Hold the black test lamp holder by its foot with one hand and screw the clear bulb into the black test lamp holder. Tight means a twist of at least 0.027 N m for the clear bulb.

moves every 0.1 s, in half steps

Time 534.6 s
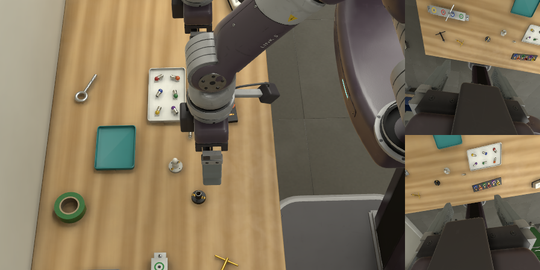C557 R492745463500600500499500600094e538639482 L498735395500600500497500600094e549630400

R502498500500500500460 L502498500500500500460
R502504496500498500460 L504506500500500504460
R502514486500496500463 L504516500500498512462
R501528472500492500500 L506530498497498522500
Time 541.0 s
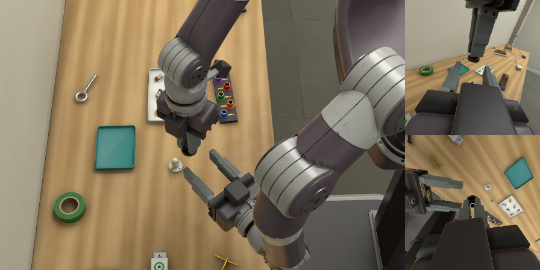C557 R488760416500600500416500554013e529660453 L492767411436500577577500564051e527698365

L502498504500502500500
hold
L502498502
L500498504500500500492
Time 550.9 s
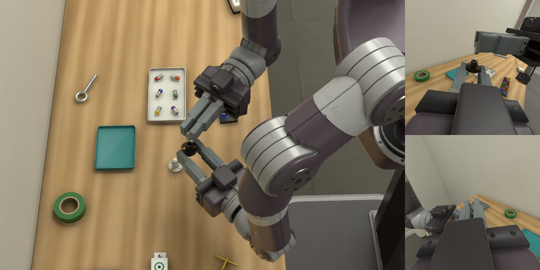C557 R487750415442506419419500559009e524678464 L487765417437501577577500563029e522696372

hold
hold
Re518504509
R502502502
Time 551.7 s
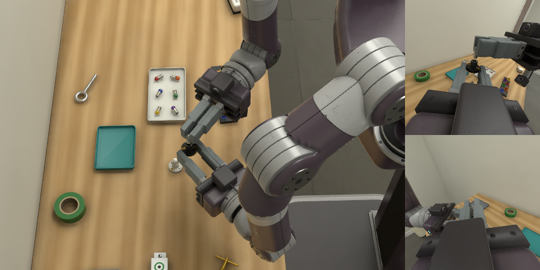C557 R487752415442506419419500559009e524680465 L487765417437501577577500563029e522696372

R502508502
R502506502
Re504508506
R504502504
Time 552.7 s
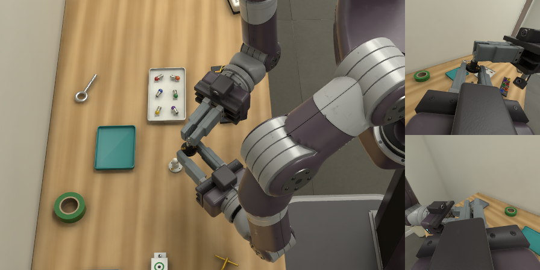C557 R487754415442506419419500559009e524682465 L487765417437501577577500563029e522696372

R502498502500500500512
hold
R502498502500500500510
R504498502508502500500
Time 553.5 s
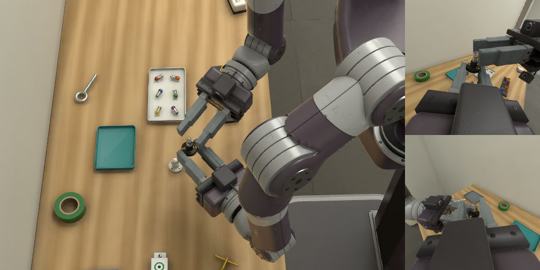C557 R487754415439523424421488560031e528674464 L487765417437501577577500563029e522696372

R504498502536504491500
R504500502536502489500
R504500504536502487500
R502500504536502487500
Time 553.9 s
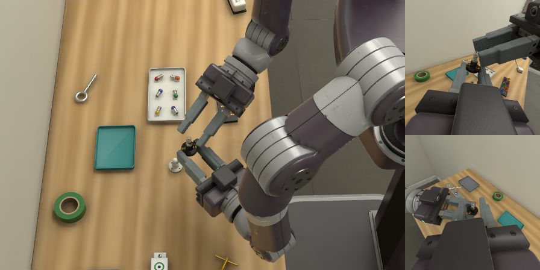C557 R488755415440547435421479557031e534661463 L487765417437501577577500563029e522696372

R502500502536500487500
R502498502537498485500
R502500502535498483500
R502500504535496483500
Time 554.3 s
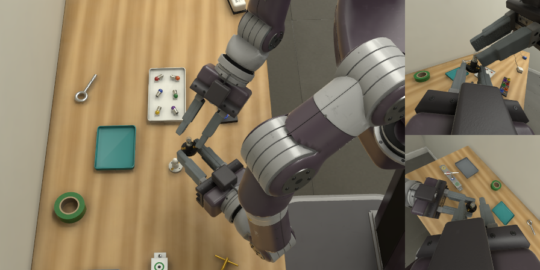C557 R488755415448569450417473549031e539652464 L487765417437501577577500563029e522696372

R502500504533494483500
R502500502531492481500
R504500502531488481500
R502500502531486481500
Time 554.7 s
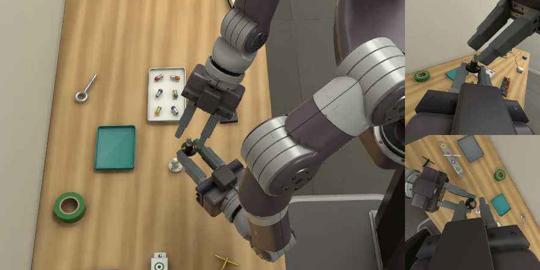C557 R488755415461585465410474536031e540649463 L487765417437501577577500563029e522696372

R502502502529486479500
R502500502527484479500
R502500502527484479500
R502502504527484479500
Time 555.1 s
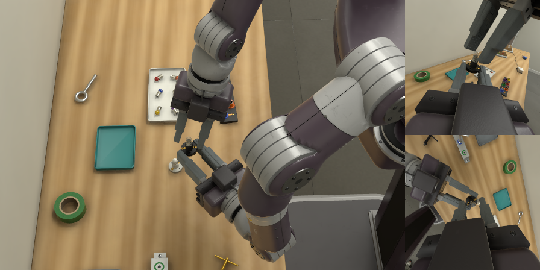C557 R488755415479596481404483520031e537650461 L487765417437501577577500563029e522696372

R502502504525484477500
R502502502523484477500
R502502502521484479500
R502500502517488485500
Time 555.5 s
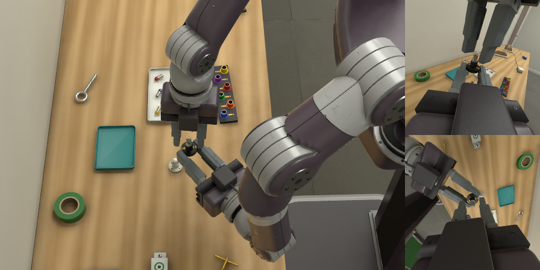C557 R488756416496600496400497506031e532656456 L486765417437501577577500563029e522696372

R502500504512486488500
R504500504506452494500
R502500502500412500500
R502498502500394502500
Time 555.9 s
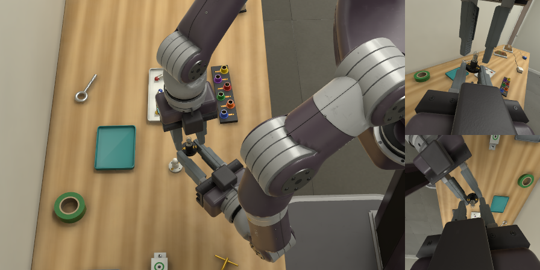C557 R488756416500600500404500471031e531659455 L487765417437501577577500563029e522696372

R502498502500392500500
R502498502500392500500
R502498502500392500500
R502498502498392500500
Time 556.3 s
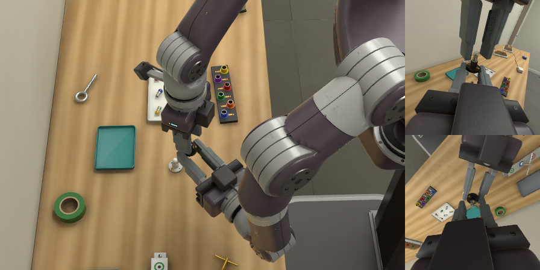C557 R488756416500600501466501406031e530659454 L487765417437501577577500563029e522696372

R502498502498400500500
R502498502500438502500
R502498502500478502500
hold
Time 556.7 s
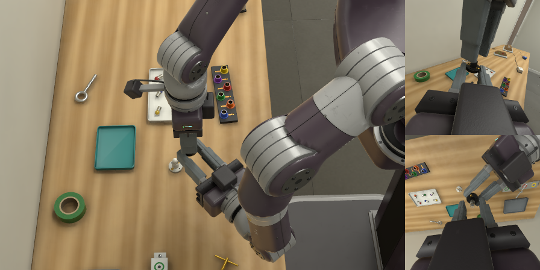C557 R488756416500600500504500400031e531659454 L487765417437501577577500563029e522696372

hold
R504496504498502500486
R504496504498500500477
hold
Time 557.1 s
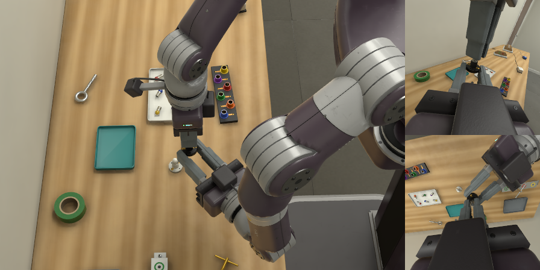C557 R488756416500600499504499400009e531659455 L487765417437501577577500563029e522696372

R502498502500508500500
R502498502500546500500
R502498502500586500497
R502498502500604500500
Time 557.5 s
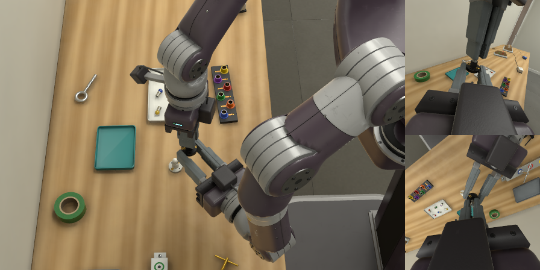C557 R488756416500600500461499408009e531659455 L487765417437501577577500563029e522696372

R502498502500610500500
R502498502500608500500
R502498502498608500500
R502498502498610500500
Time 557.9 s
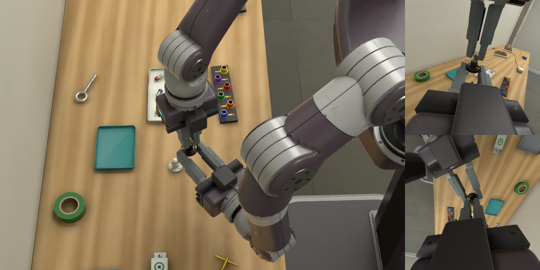C557 R488756416500600499410499457009e531659455 L487765417437501577577500563029e522696372

R502498502500608498500
R502498502500608498500
R502498502500608500500
R502498504500608500500
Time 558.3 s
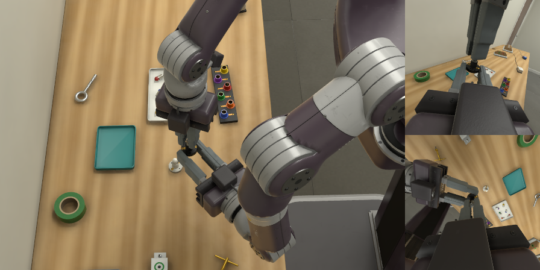C557 R488756416500600499412500547009e531659455 L487765417437501577577500563029e522696372

R504498504500610500500
R504498504500608500500
R502498502500608498500
R502498502498608498500
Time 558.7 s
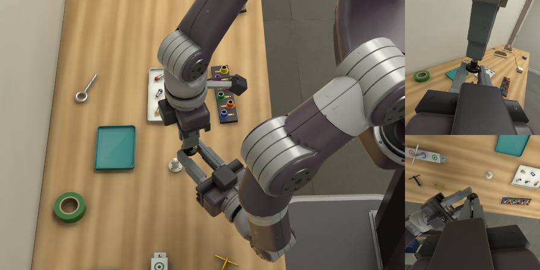C557 R488756416500600500464500593009e531659455 L487765417437501577577500563029e522696372

R502498502500610500500
R504498502500608500500
R504498502500608500500
R504498502498608498500
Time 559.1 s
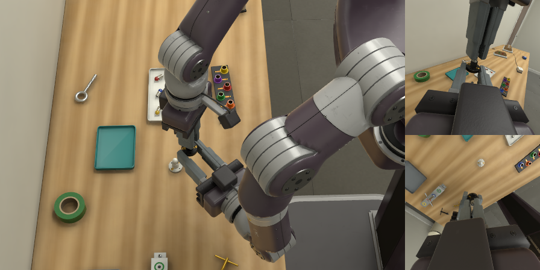C557 R488756416499600500554501584009e531659455 L487765417437501577577500563029e522696372

R502498502498608498500
R502498502500606498500
R502498502500608500500
R504498502500608500500
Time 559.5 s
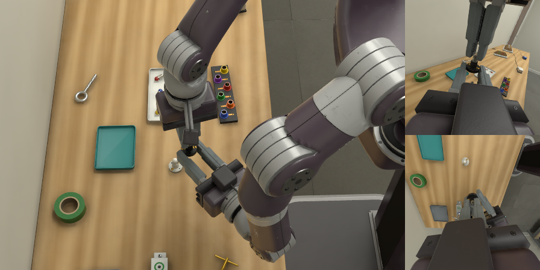C557 R488756416500600499598501518009e531659455 L487765417437501577577500563029e522696372

R504498502500608500500
R504498502500610500500
R502498502498602500500
R502498502498562500500
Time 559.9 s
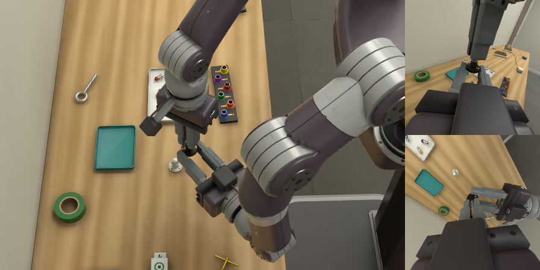C557 R488756416499600499586500449009e531659455 L487765417437501577577500563029e522696372

R502498502500520500500
hold
hold
R502498502500500500509
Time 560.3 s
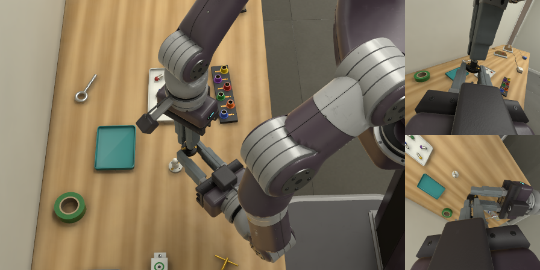C557 R488756416499600500581500442009e531659455 L487765417437501577577500563029e522696372

hold
hold
hold
R504498502500492500500
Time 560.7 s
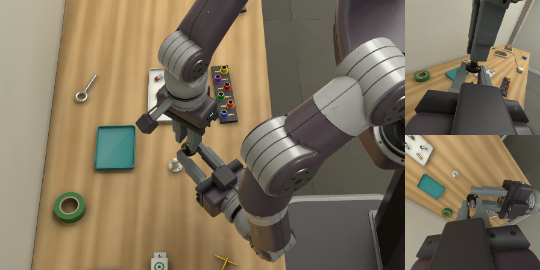C557 R488756416499600500582500442018e531659455 L487765417437501577577500563029e522696372

R504498502500454500500
R502498502500412500500
R502498502500394500500
R502498504500392500500
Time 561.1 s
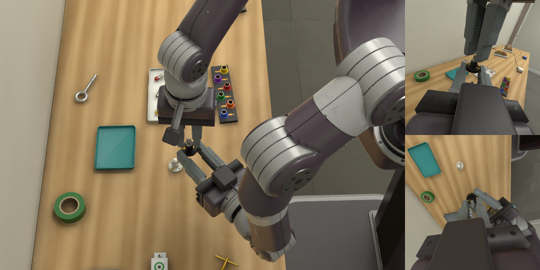C557 R488756416500600500600500503018e531659455 L487765417437501577577500563029e522696372

R502498504500392500500
R502498502500392500500
R502498502500392502500
R502498502500390502500
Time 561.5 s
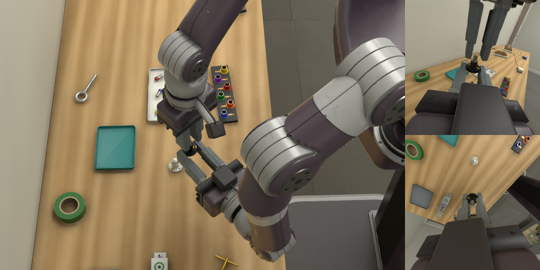C557 R488756416499600500566501575018e531659455 L487765417437501577577500563029e522696372

R502498502500392500500
R502498502500390500500
R502498502500392500500
R504498502500392500500
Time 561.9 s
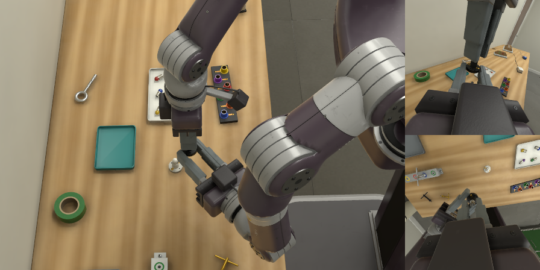C557 R488756416500600499489501599018e531659455 L487765417437501577577500563029e522696372

R504498502500392500500
R502498502500390502500
R502498502500390502500
R502498502500392502500
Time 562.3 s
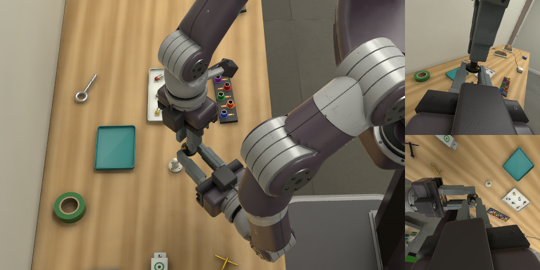C557 R488756416500600499426500567018e531659455 L487765417437501577577500563029e522696372

R502498502500390500500
R502498504500390500500
R502498504500392502500
R502498502500392502500
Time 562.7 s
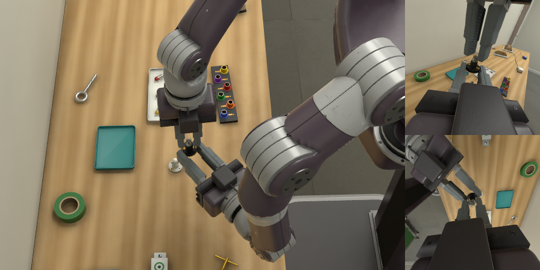C557 R488756416500600499402500480018e531659455 L487765417437501577577500563029e522696372

R504498502500392502500
R502498502500392502500
R502498502500394502500
R502500502500390502500
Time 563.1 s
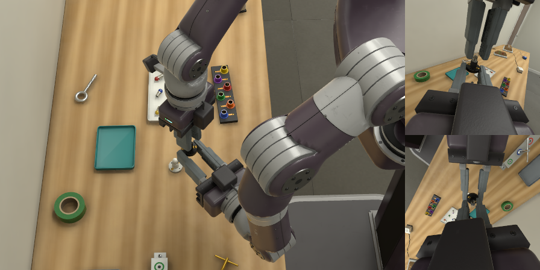C557 R488756416500600499439499421018e531659455 L487765417437501577577500563029e522696372

R502498502500390502500
R502498502500392502500
R502498502500392502500
R502498502500400500500
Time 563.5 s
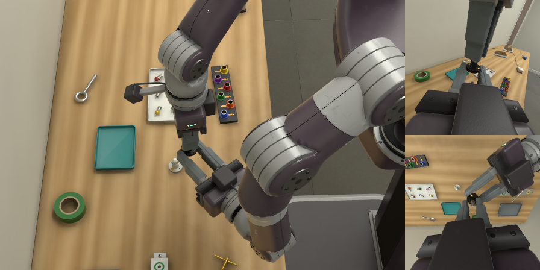C557 R488756416500600499527499404018e531659455 L487765417437501577577500563029e522696372

R502498502500436500500
hold
hold
R502498502500500500490
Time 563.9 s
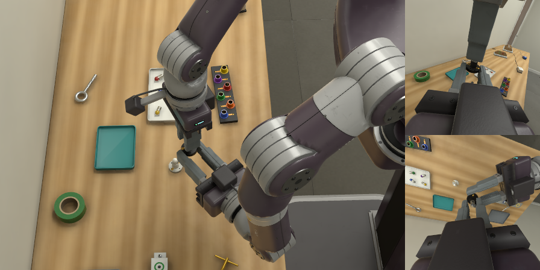C557 R488756416500600499545499411013e531660455 L487765417437501577577500563029e522696372

hold
R502498502500508500500
R502498502500548500500
R502498502500588500500
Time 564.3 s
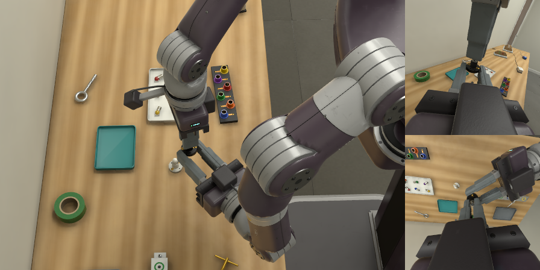C557 R488756416500600500522500402009e531660455 L487765417437501577577500563029e522696372

R502498502500604500500
R504498502500608500500
R504498502500608500500
R502498502500608500500
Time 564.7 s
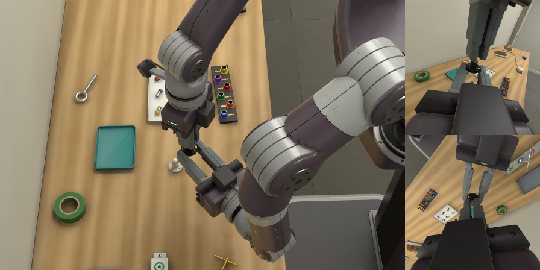C557 R488756416500600499443499418009e531660455 L487765417437501577577500563029e522696372

R502498502500608500500
R502498504500608498500
R502498504498608498500
R502498502500606500500
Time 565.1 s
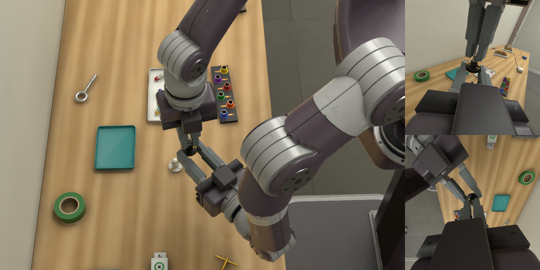C557 R488756416500600499403500476009e531660455 L487765417437501577577500563029e522696372

R504498502500608500500
R504498502500610498500
R502498502500608498500
R502498502500608498500
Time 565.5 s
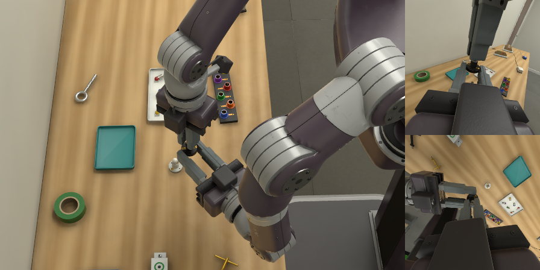C557 R488756416500600500423500564009e531660455 L487765417437501577577500563029e522696372

R502498502498606500500
R504498502498606500500
R504498504500608498500
R504498502500610498500
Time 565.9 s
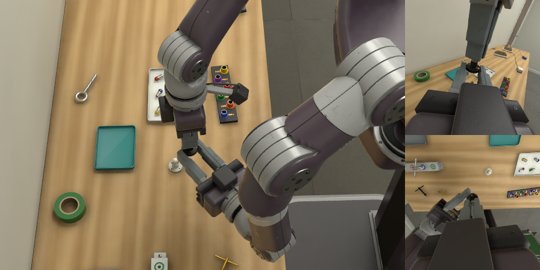C557 R488756416500600499484500599009e531660455 L487765417437501577577500563029e522696372

R502498502500608500500
R502498502498610500500
R502498502498608500500
R504498502500608498500
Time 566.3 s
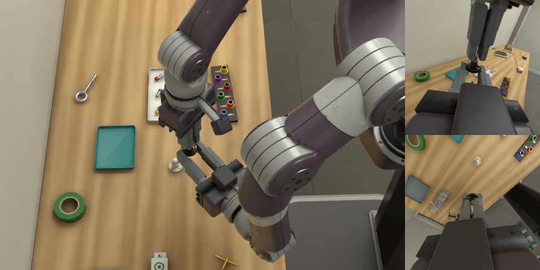C557 R488757416500600499570501572009e531660455 L487765417437501577577500563029e522696372

R504498502500608498500
R502498502500608500500
R502498502500608500500
R502498502498608500500
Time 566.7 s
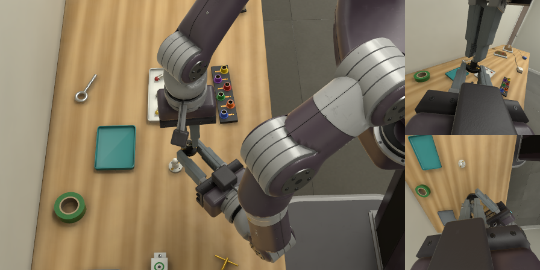C557 R488757416500600500600500498009e531660455 L487765417437501577577500563029e522696372

R504498502498610500500
R504498502500602500500
R502498502500560500500
R502498502500520500500
